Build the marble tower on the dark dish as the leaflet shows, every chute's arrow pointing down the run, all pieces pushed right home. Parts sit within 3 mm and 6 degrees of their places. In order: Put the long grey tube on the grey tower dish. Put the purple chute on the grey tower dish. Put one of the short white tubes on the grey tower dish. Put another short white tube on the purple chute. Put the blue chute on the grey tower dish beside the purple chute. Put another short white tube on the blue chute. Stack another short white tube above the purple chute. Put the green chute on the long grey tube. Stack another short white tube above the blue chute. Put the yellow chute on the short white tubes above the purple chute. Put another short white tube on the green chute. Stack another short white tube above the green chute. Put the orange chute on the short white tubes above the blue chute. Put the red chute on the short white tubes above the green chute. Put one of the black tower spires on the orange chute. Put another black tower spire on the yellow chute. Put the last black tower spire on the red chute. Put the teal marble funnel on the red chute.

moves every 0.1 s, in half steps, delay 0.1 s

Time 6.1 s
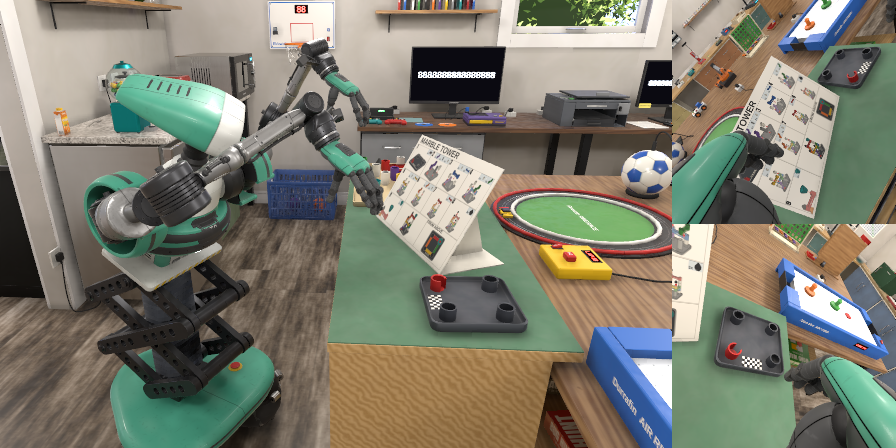C523 R508587491501600501588500452096t515488623i521606624m504606625r487607622l472604602e427568447 L505563594501600499413501549096t515512623i521394624m504394625r487393622l472396602e446573655

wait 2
Li501500500r500511501l500502501
Li502500500m501500500r500542494l502524507
Li502500500m502500500r502564467l506554496
Lr503552448l507561468
Lr502524456l504538454
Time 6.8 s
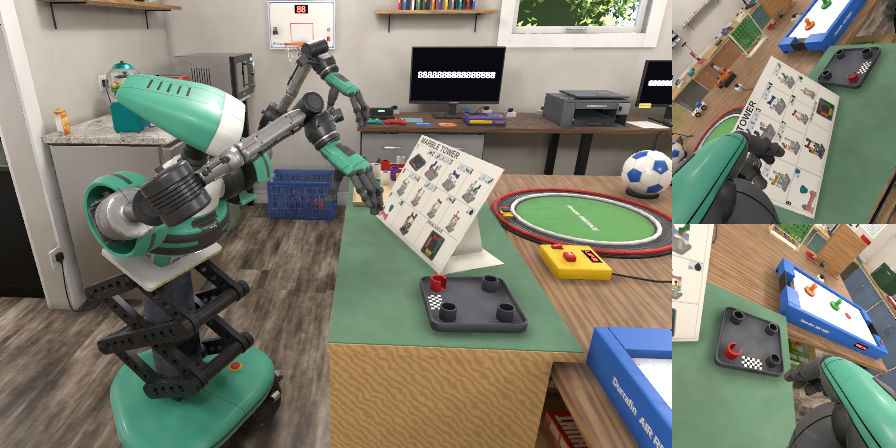C523 R508587491501600501588500452096t515488623i521606624m504606625r487607622l472604602e427568447 L505563594501600499413501549096t515512623i523395624m505394625r488449603l476437606e446573655

Ll502512463
Lr500500495l500500483
Li501502501r500499495l501500494
R497502485503502501500 L510498501t500494501i501509501m500506500
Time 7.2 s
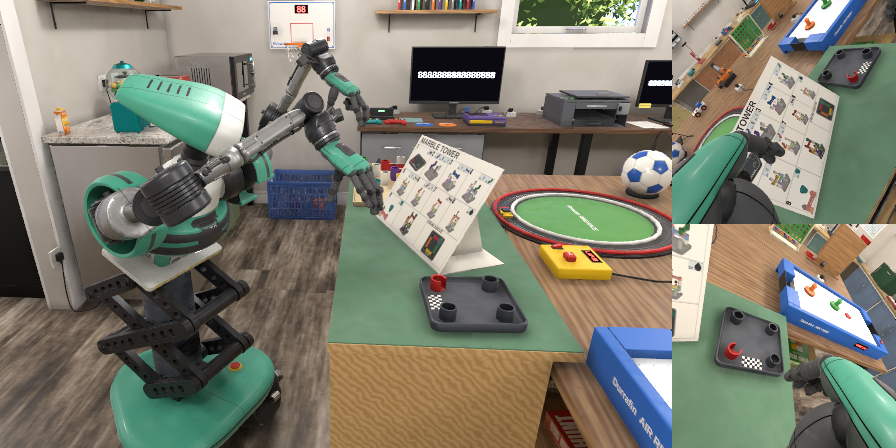C523 R508587491501600501588500452096t515488623i521606624m504606625r487607622l472604602e427568447 L505563594501600499413501549096t515512623i523394624m506394625r490461570l478461561e446573655

R492504462507504500500 L526496500t500489501i500514501m500512500
R488510441512506500500 L551498498t500489501i500512500m500512500
R486514428514510500500 L578502499t500487500i500510500m500512500
R482518418516510502500 L599510504t500487500i500504500m500512500
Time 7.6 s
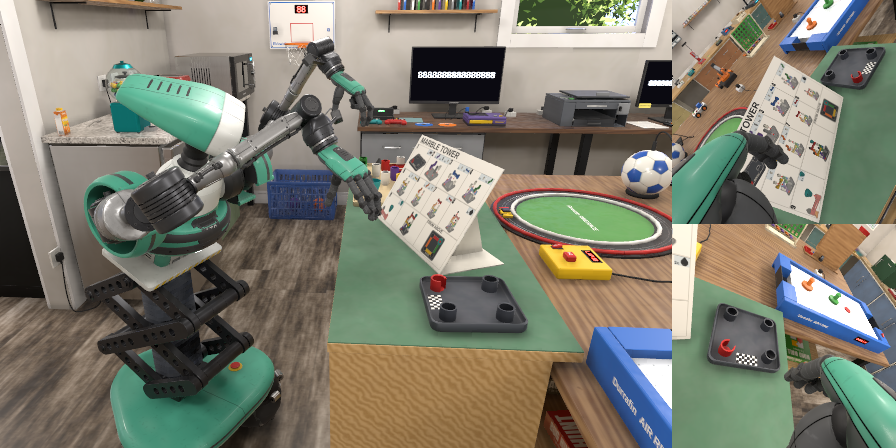C523 R506589481501600507586503448096t515488623i521606624m504606625r487607622l472604602e421572439 L513562594500600499413500549079t515501624i524409625m506406625r490460566l479461559e449569653

R476520413516512502500 L609516517499498498500t500494500i500505500m500506500
R470524407517514501500 L606522533499494498500t500494500i500504500m500505500
R463526404517514501500 L596528552499490498500t500497500i500504500m500503500
R457528402516516502500 L572532573501486497500t500493500i500501500e514512500
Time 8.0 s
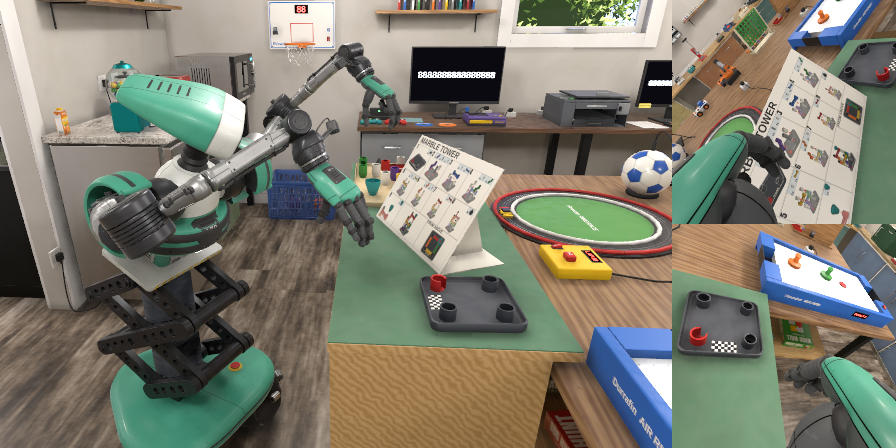C523 R500594462502598519580510441096t515488623i521606624m504606625r487607622l472604602e409580428 L536567599500600499411500546061t515491624i524415626m506415625r490460566l479461559e456565648

R451532400513516501500 L539534592501480497500t501481498i499508499m500510498r500500497l500499498
R445534405512516500500 L505532602501476497500t500496500i500503500m500503500r500500499l500499500e481548529
R440532413510518501500 L481534601500474500500t500505500i501500500m500499500r500500501l500500501e460546534
R438530416508518502500 L461532600500470500500i501496500e438532533
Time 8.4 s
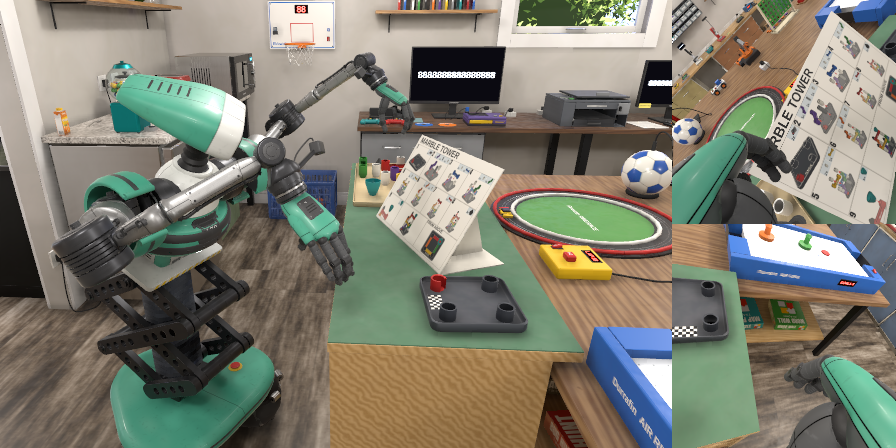C523 R489601441505596529573516433096t515488623i521606624m504606625r487607622l472604602e392587421 L543575619501600499405501532044t515480624i523420625m506421625r490460565l479461558e453574654

R434530419508518502500 L446530600502468499500i500498500r500500501e416516529
R429530422507518503500 L437532601503468501500e403508521
R428530427504516502500 L432530597501468502500
R432526437504514502500 L430528594499468503500
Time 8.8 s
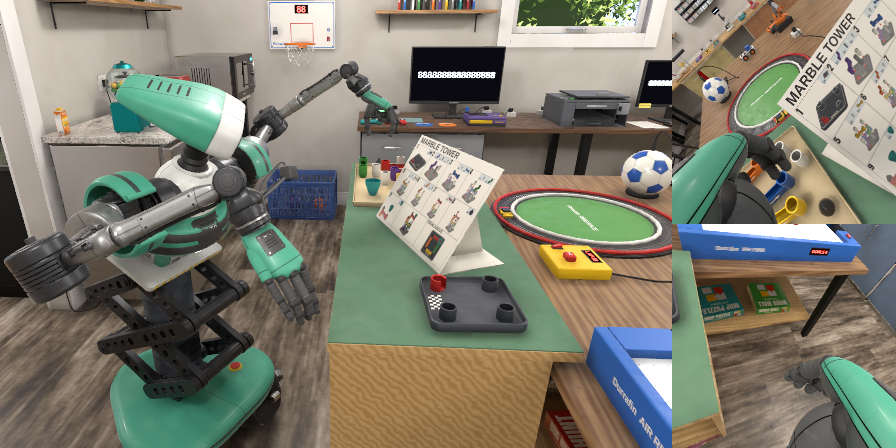C523 R474608424508594533563521425096t515488623i521606624m504606625r487607622l472604602e374592418 L531581641501600500400501509056t515489624i524417625m506418625r490460566l479461560e433577659

R435522445502514503500 L428526591501468502500
R439518454499514503500 L433522580501470502500
R446516461499512503500 L448514558500476500500e451520499
R461512473499508503500 L467508536500486500500e479526504
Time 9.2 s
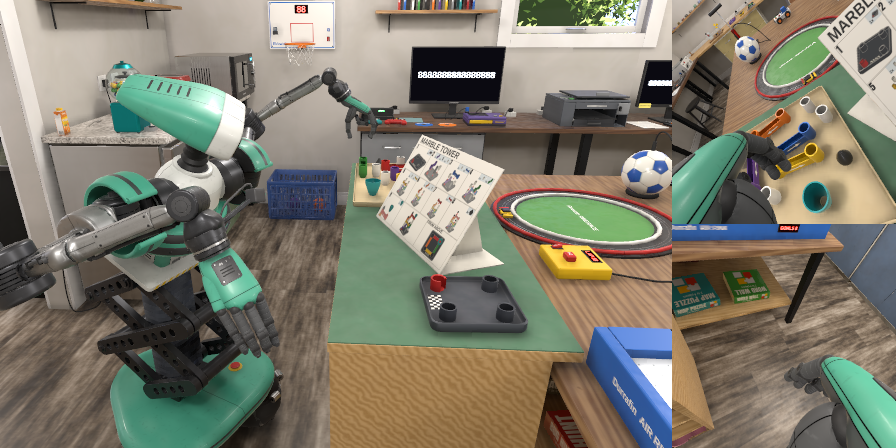C523 R460613413511594533554522419096t515488623i521606624m504606625r487607622l472604602e361594420 L517586659501600500401501486056t515489624i524417625m506418625r490460566l479461560e417580659

R482506488 L487504516501494502500e496516505
L498502504
hold
hold
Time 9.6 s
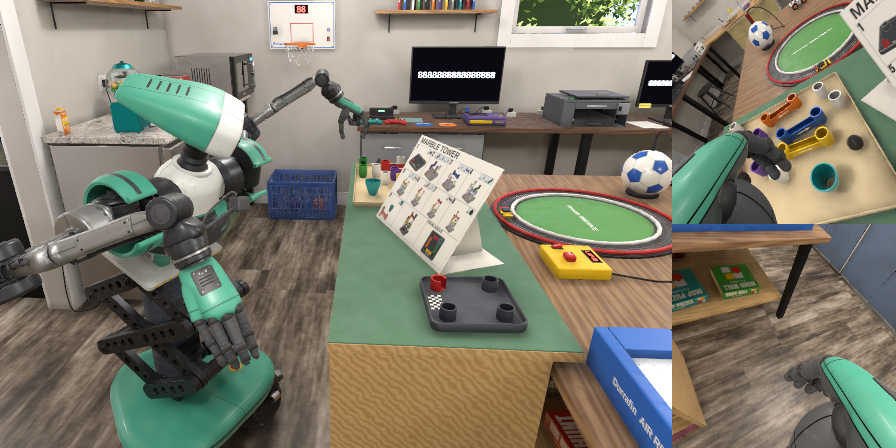C523 R457614410510594533552523418096t515488623i521606624m504606625r487607622l472604602e359594420 L514587663501600500402501481056t515489624i524417625m506418625r490460566l479461560e416582659

hold
hold
R500498500 L500498500
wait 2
R498498501
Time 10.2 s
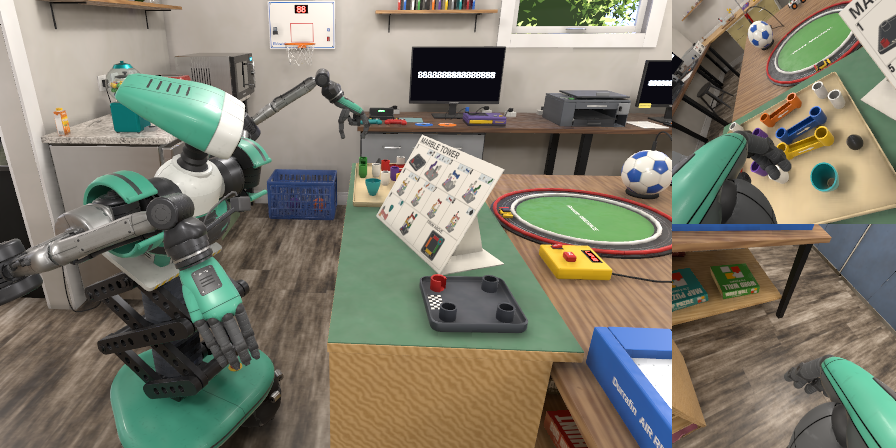C523 R457614410510594533552523418096t515488623i521606624m504606625r487607622l472604602e359594420 L514587663501600500402501482056t515489624i524417625m506418625r490460566l479461560e416582659

R498492501 L500502500
R498482501e501494502 Le495490503
R498474501e501486502 L500500500e490482507
R498468501499502498500e499476503 Le488474510
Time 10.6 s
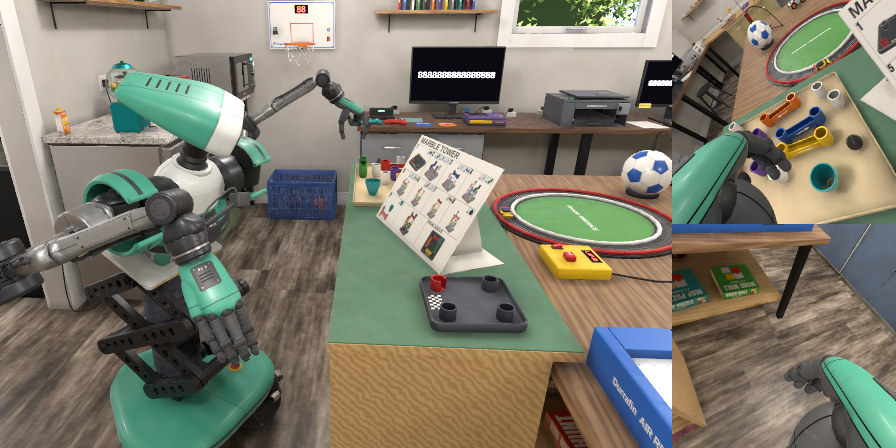C523 R457610410510594533552523418096t515488623i521606624m504606625r487607622l472604602e359592420 L514587663501600500402501482056t515489624i524417625m506418625r490460566l479461560e415580660

R498466501e501474504 L500502500e486472512
R500464500e501468504 Le484468513
R500466500e502466506 Le485468510
R500466500e502468506 Le485468510
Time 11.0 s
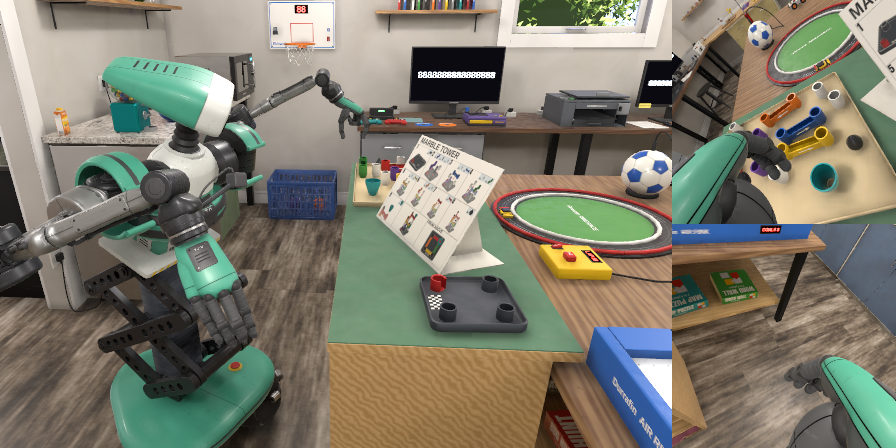C523 R456602410511594532551522417096t515488623i521606624m504606625r487607622l472604602e360585422 L514587663501600500402501482056t515489624i524417625m506418625r490460566l479461560e412574662

R500468500e503474505 L500500500e488470510
R500474500e503478505 L500498500e489474509
R502482499e505484504 Le492480505
L499498498
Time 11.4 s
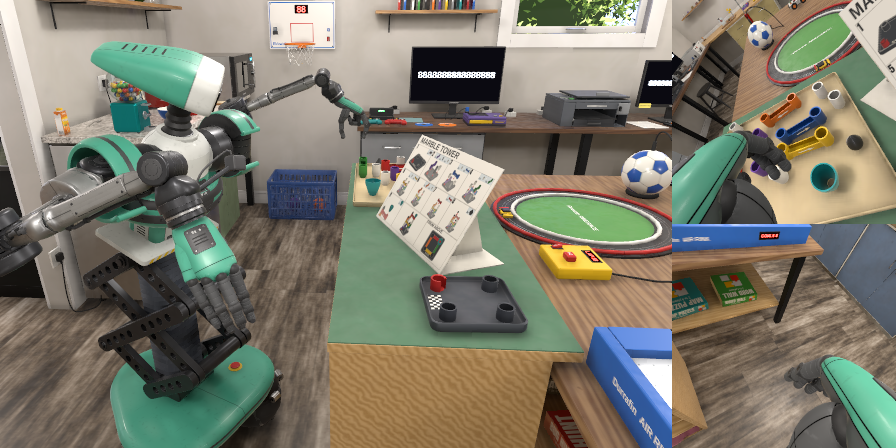C523 R456596410511594532551522417096t515488623i521606624m504606625r487607622l472604602e360581423 L514587663501600500402501482056t515489624i524417625m506418625r490460566l479461560e410568664

R502498499501500502500
hold
hold
hold
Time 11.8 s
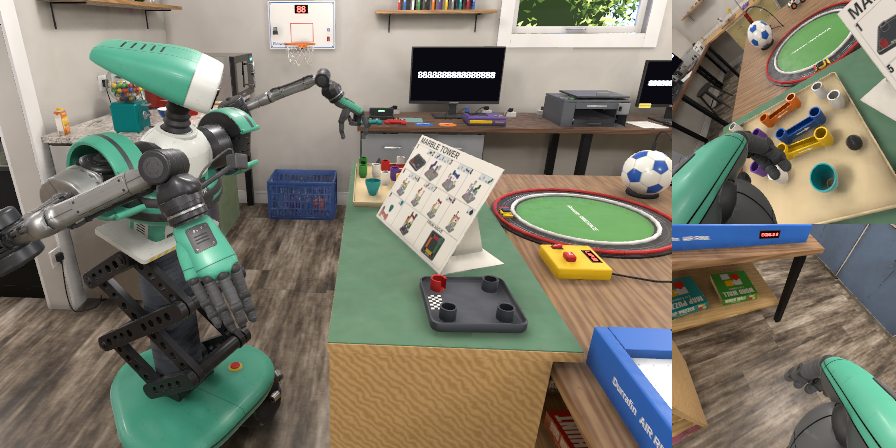C523 R457596410510594533551523417096t515488623i521606624m504606625r487607622l472604602e361581423 L514587663501600500402501482056t515489624i524417625m506418625r490460566l479461560e410568664

hold
R500500500
B500505498
B501515493
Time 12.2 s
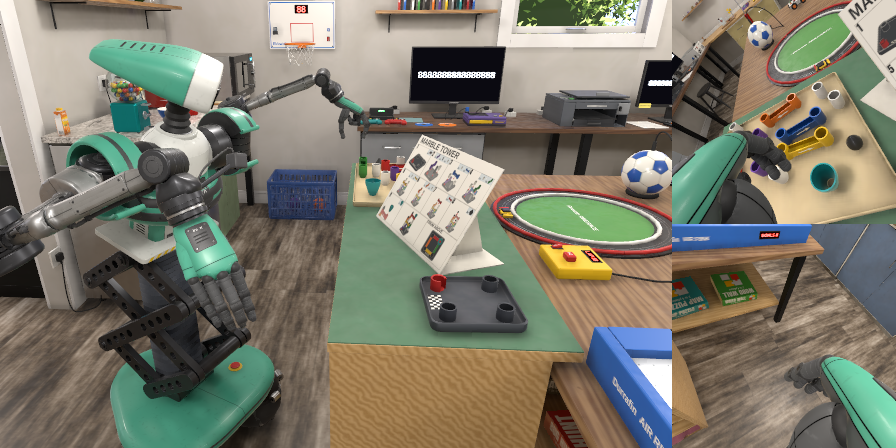C523 R456597410511594533551523417096t515488623i521606624m504606625r487607622l472604602e361581423 L514586663501600500402501482056t515489624i524417625m506418625r490460566l479461560e410568665

B502527488
L505506508 B502538484
B502546481
B503552478
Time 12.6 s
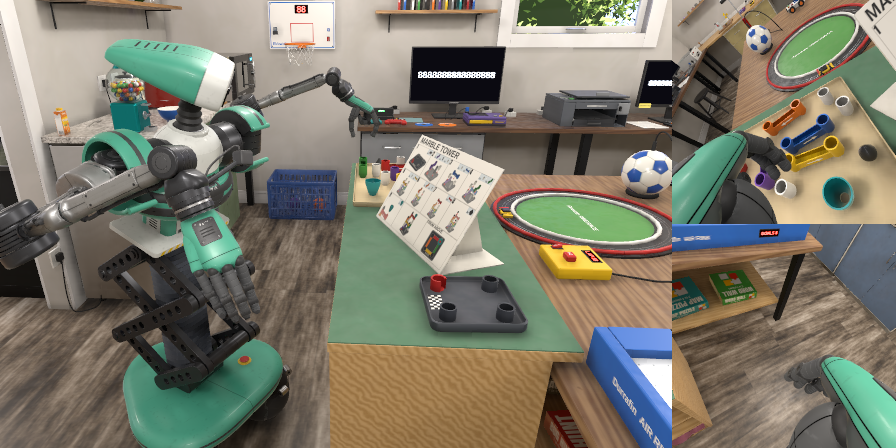C523 R458597420512594532547523415096t515488623i521606624m504606625r487607622l472604602e363581437 L527587670501600500401501486056t515489624i524417625m506418625r490460566l479461560e423568676

B504556476
B504557476
B503555477
B503551478
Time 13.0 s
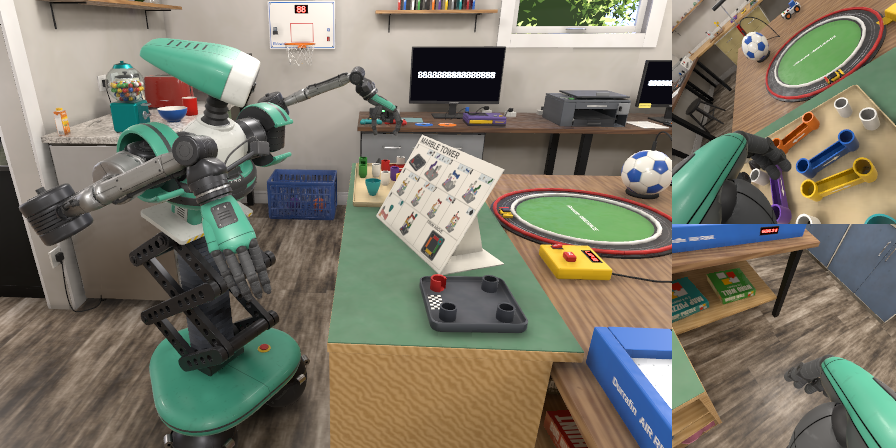C523 R462596435514594531541523412096t515488623i521606624m504606625r487607622l472604602e368581459 L549587679501600500400501493056t515489624i524417625m506418625r490460566l479461560e445568693

B503545480
B502536484
B501526489
B501514494
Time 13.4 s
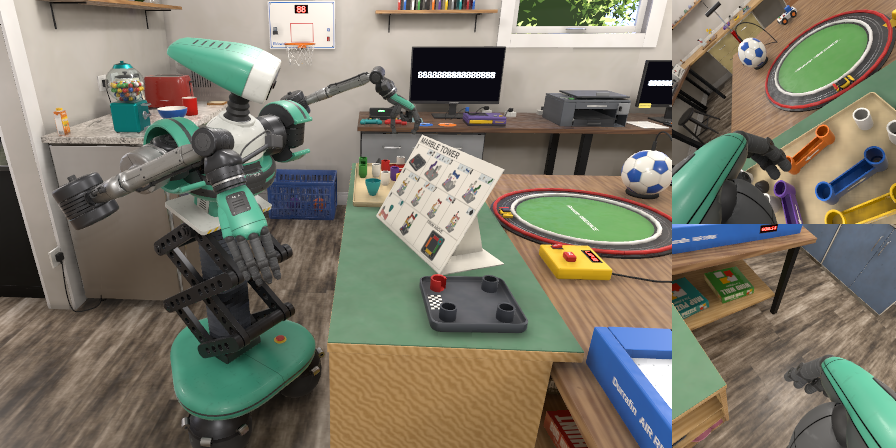C523 R465596445516594530536523410096t515488623i521606624m504606625r487607622l472604602e372581473 L564587684500600500400500498056t515489624i524417625m506418625r490460566l479461560e461568703

hold
hold
hold
hold
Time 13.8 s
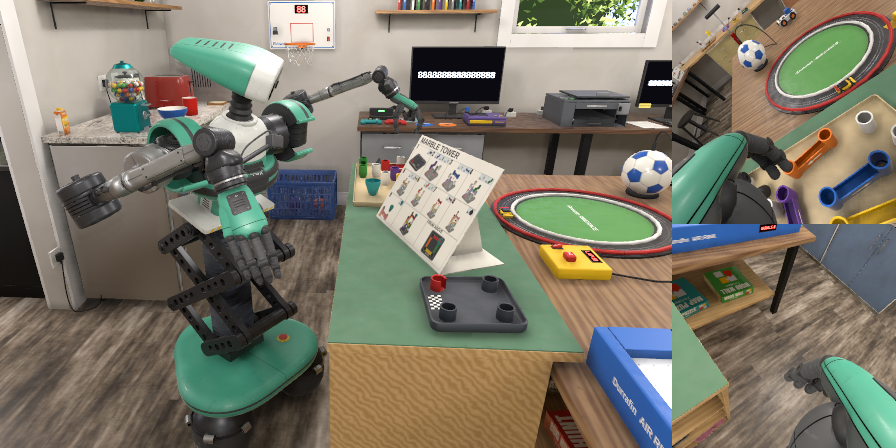C523 R464597445516594531536523410096t515488623i521606624m504606625r487607622l472604602e373581474 L564587684501600500400501499056t515489624i524417625m506418625r490460566l479461560e462568703

hold
L505490516500496500500
L509482532500490500500
L518494560500482500500
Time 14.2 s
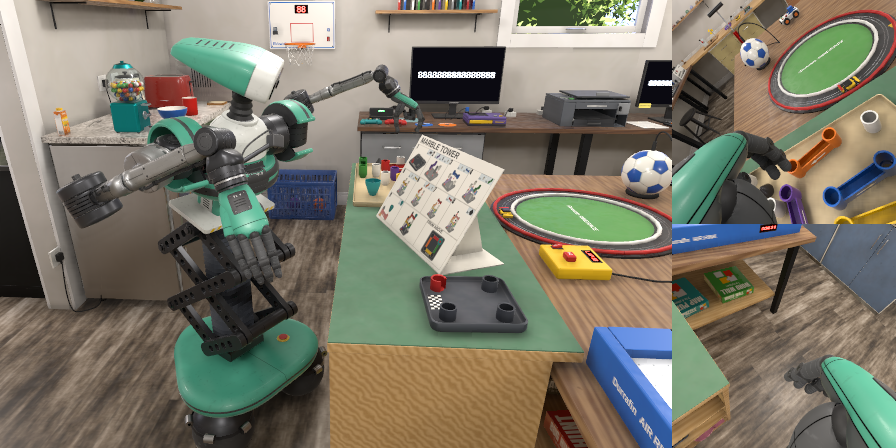C523 R465596445516594531536523410096t515488623i521606624m504606625r487607622l472604602e373581474 L565585688501600500400501495056t515489624i524417625m506418625r490460566l479461560e463567703

L528512587500474500500
L535528604500468500500
L538538609500466500500
L538546612500466500500
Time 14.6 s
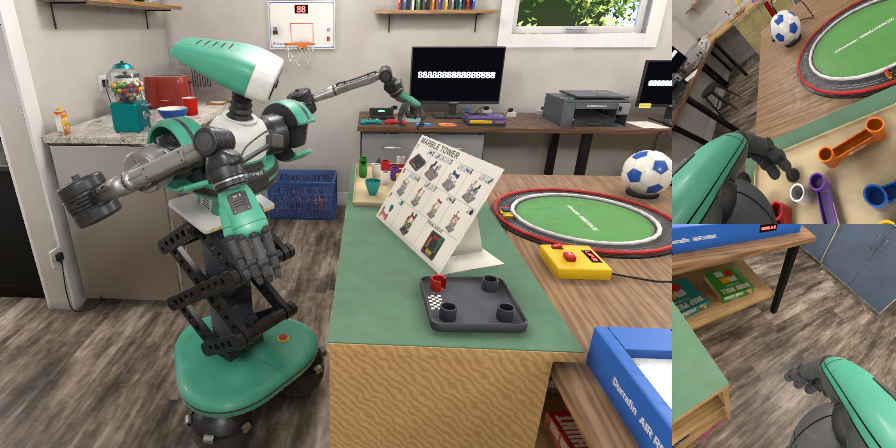C523 R465596445516594531536523410096t515488623i521606624m504606625r487607622l472604602e373581474 L572590709500600499404500473056t515489624i524417625m506418625r490460566l479461560e467566703

L537552610502466499500
L537556610502466499500
L537558607502466499500
L535558601502468499500
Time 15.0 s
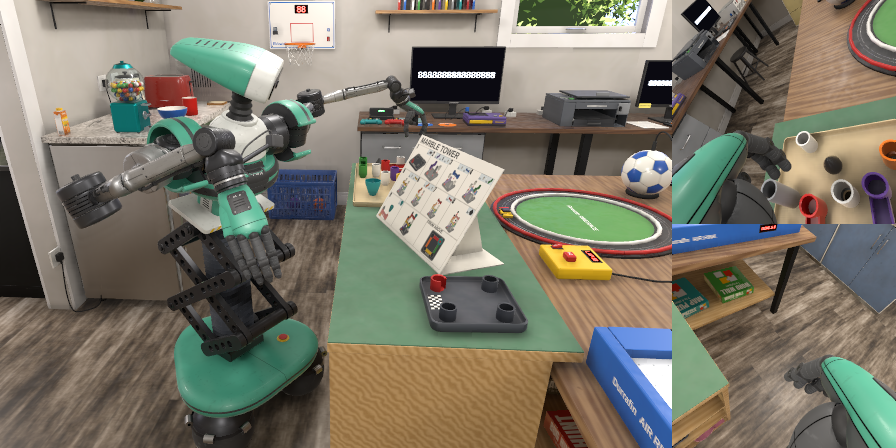C523 R465596445516594531536523410096t515488623i521606624m504606625r487607622l472604602e373581474 L580602733500600499413499450056t515489624i524417625m506418625r490460566l479461560e477567702

L532554592503472498500
L526542572504478499500
L517530551503484501500
L508516526502490499500
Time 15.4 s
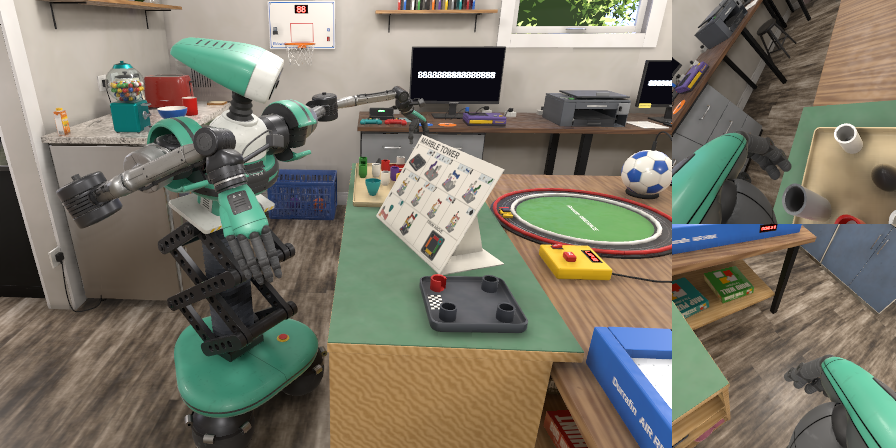C523 R465596445516594530536523410096t515488623i521606624m504606625r487607622l472604602e373581474 L586612749500600499423499436056t515489624i524417625m506418625r490460566l479461560e490570698

hold
hold
hold
hold
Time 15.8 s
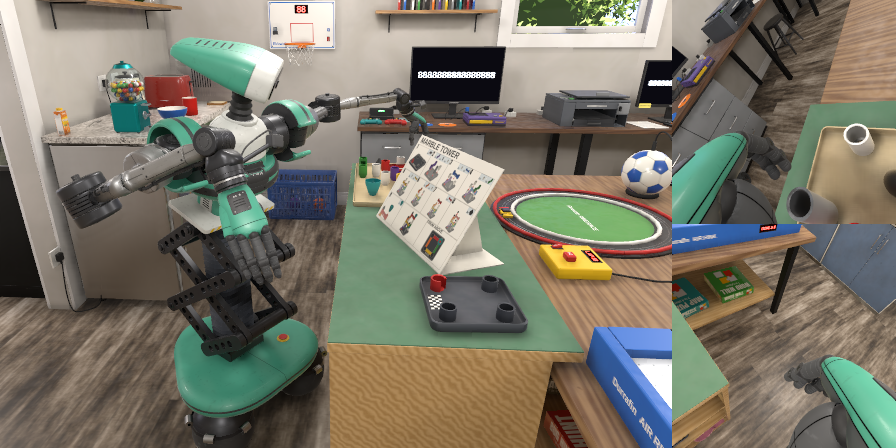C523 R465596445516594530536523410096t515488623i521606624m504606625r487607622l472604602e373581474 L586612750501600500424500435056t515489624i524417625m506418625r490460566l479461560e490570698

hold
L503500501
L503500501
hold
hold
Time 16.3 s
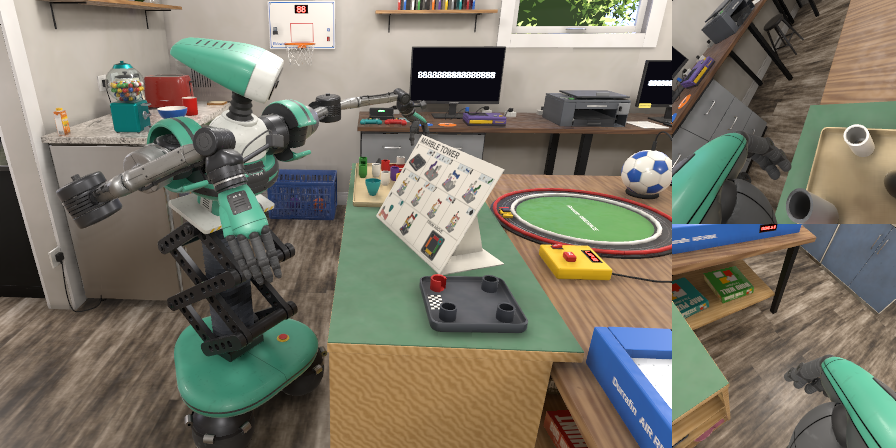C523 R465596445516594530536523410096t515488623i521606624m504606625r487607622l472604602e373581474 L586613750501600500424500435056t515489624i524417625m506418625r490460566l479461560e491570698

L497528499t500496500i500503500m500502500
L494552499503500501500t500490500i500508500m500508500
L496550501t500487500i500512500m500512500
L497534499t500489500i500512500m500512500
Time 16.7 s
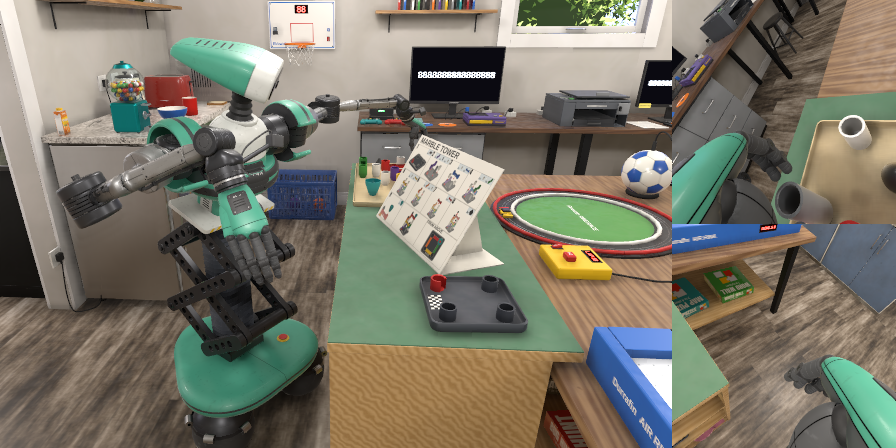C523 R465596445516594531536523410096t515488623i521606624m504606625r487607622l472604602e373581474 L586621750500600501424501435041t515481624i524425625m506425625r490460566l479461560e489571698

L499516498t500490500i500511500m500511500
Lt500497500i500502500m500502500r500500499
Lt501482495i499507498m500507497r500500497l500500498
Lt503467487i498514495m500513494l501500497
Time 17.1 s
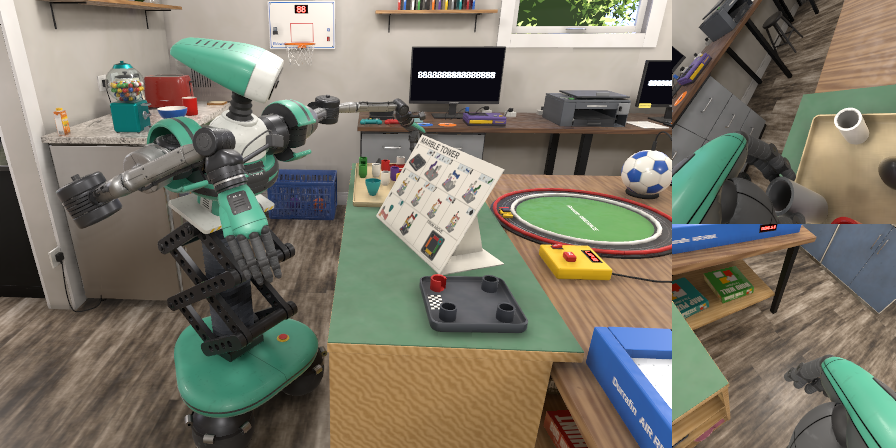C523 R465596445516594531536523410096t515488623i521606624m504606625r487607622l472604602e373581474 L585623749500600501424501435029t515475625i524431626m506430625r490460565l479461559e489571699

Lt504462483i498518493m500518492r500500497
Lt504464484i498519493r500500497l501499497
Lt504463484i497522493m499522491r500500497
Lr500500497l500500498
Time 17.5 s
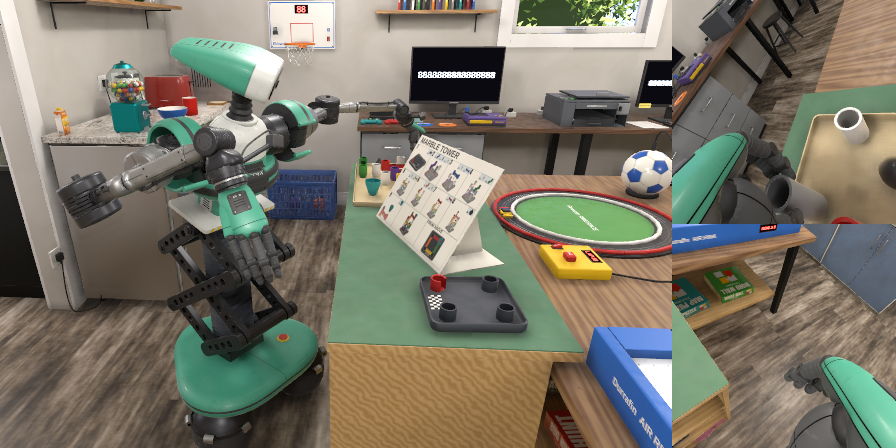C523 R465596445516594530536523410096t515488623i521606624m504606625r487607622l472604602e373581474 L585623749500600501424501435027t515473624i525432625m507430625r490460562l479460555e489571699

Lt504462483i496521493r500500497l500500498
L498498501
Lt504464484i497519494m499520492r500499497l500499498
hold
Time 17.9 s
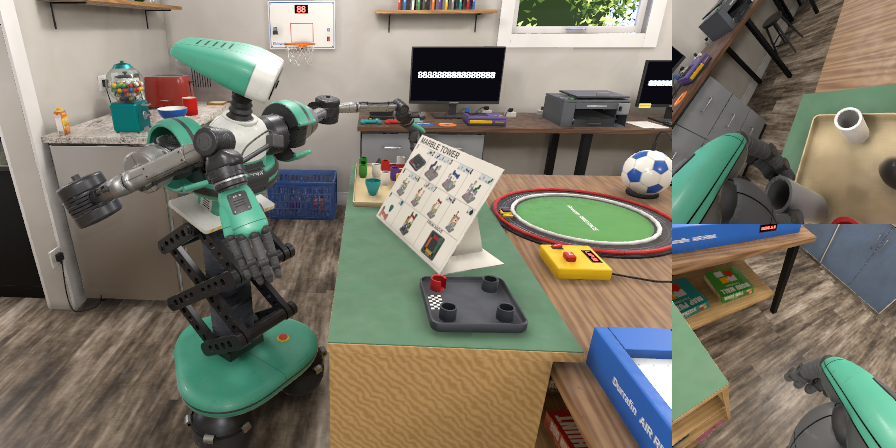C523 R465596445516594530536523410096t515488623i521606624m504606625r487607622l472604602e373581474 L585623750500600501424501435027t515473624i523433625m506431625r490460559l479460553e489571699

Lt504465485i498518494m500519492l500499498
Lt504466486r500499499
L500492500t503467487m500518493l500499499
L500478500r500499499
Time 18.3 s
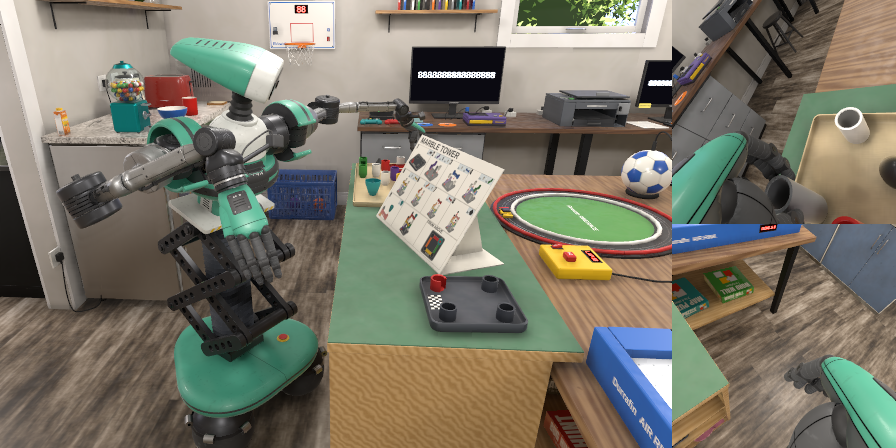C523 R465596445516594530536523410096t515488623i521606624m504606625r487607622l472604602e373581474 L585622750500600501424501435027t516473624i524432625m506431625r490459557l478459551e489571699

L500456500
L500436500
L500424500t503468487i498517494r499499499
L500422500
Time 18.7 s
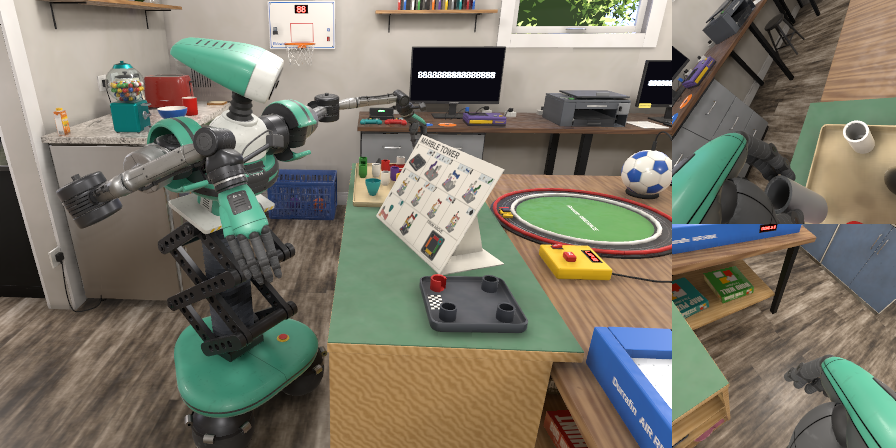C523 R465596445516594530536523410096t515488623i521606624m504606625r487607622l472604602e373581474 L585609750500600501424501435027t516473624i524432625m505431625r490458556l478458551e489569698

L500434500
L501452502
L501470502t503466486i498518494
hold
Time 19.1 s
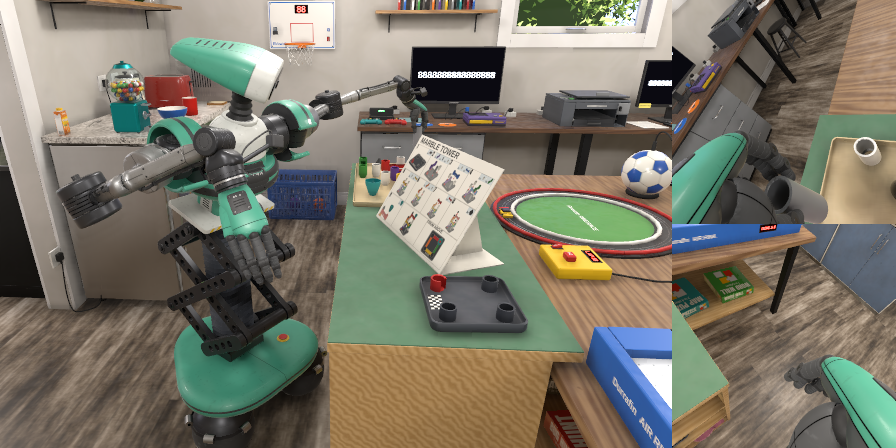C523 R465596445516594530536523410096t515488623i521606624m504606625r487607622l472604602e373581474 L586599750500600501424501435027t516474624i524433625m505431625r490457556l478458551e492567697

hold
hold
B502498500
B507492500
Lt503467487i497517495 B515484500
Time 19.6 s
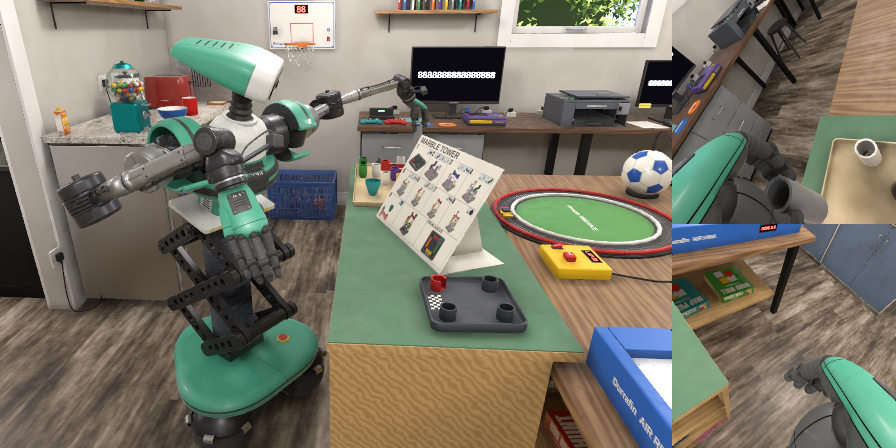C523 R465596445516594530536523410096t515488623i521606624m504606625r487607622l472604602e373581472 L586599749500600501424501435026t515474624i525433625m505431625r490457556l478458551e492566695

B522477500
B528470500
B533464500
Lt503468488 B537461500
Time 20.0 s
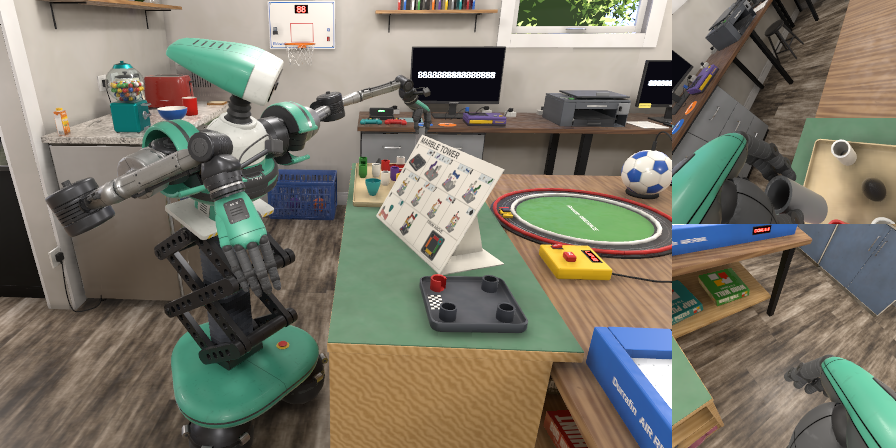C523 R466596429516594530536523410096t515488623i521606624m504606625r487607622l472604602e374581455 L587599734500600501424501435027t515474624i525433625m505431625r490457556l478458551e493567677

Lt503469488i497516495 B538459500
Lm501517493 B538458500
B537460500
Lm500517493 B535463500
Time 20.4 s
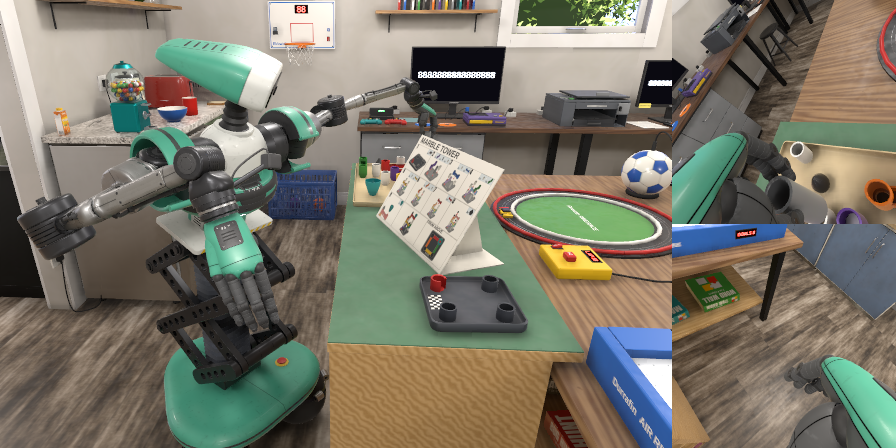C523 R468597404516594531536523410096t515488623i521606624m504606625r487607622l472604602e376581430 L589598709500600501424501435027t515474624i524433625m506431625r490457556l478458551e495566653

B530468500
B524475500
B517482500
B509490500
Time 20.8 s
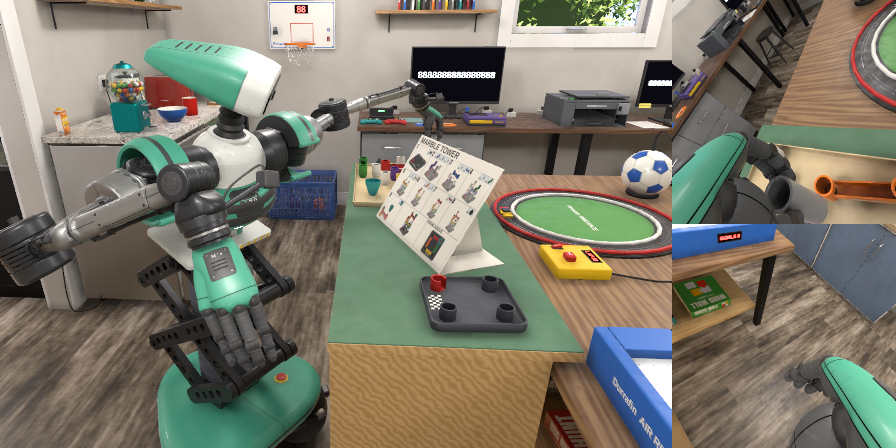C523 R469597386516594531536524410096t515488623i521606624m504606625r487607622l472604602e377581415 L590598691500600501424501435027t515474624i524433625m506431625r490457556l478458551e497566638

hold
L499502506
hold
hold
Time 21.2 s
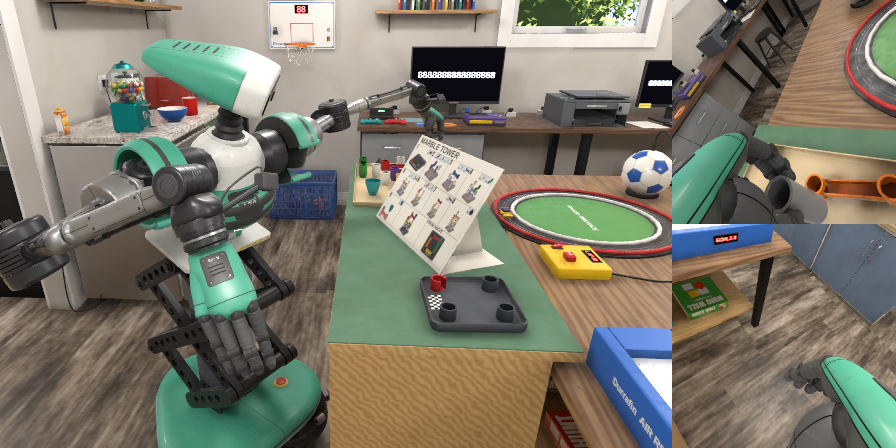C523 R469596385516594530536523410096t515488623i521606624m504606625r487607622l472604602e377581414 L590599690500600501424501435027t515474624i524433625m506431625r490457556l478458551e497566637

hold
hold
hold
L507490486
